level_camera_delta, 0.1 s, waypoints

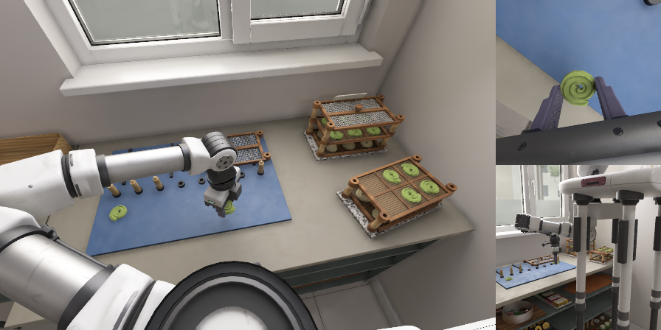R -62 559 313, 0 100 0, 40 0 92, 44. Base. Head -10 50. Camera 1401, 0 77 64, 100 0 0

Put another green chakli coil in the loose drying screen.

R578491508500500500498 B501500500 E503500
